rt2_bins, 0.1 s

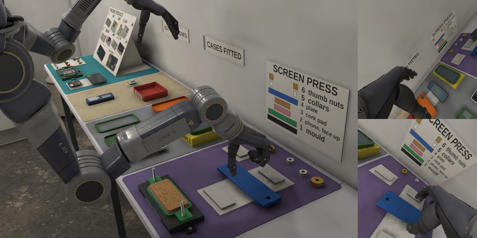R 576 -204 66, 0 0 -100, 100 3 0, 68, tips 15 5 125, 24 88 126, 7 88 125, -10 40 66, -21 39 59. L 555 252 312, 0 -1 -100, -95 31 0, 96, tips 15 12 123, 21 -106 124, 4 -106 125, -13 -107 122, -28 -104 102. Base. Camera 107 -877 610, 36 82 -44, 89 -44 -9

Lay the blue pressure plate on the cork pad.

0 128 128 122 128 128 128 75 128 128 128 128 128 128 128 128 128 128 128 128 128 128 128 128 128 128 128 128 128 0 128 128 128 128 128 128 128 128 128 128 128 128 128 128 128 128 128 128
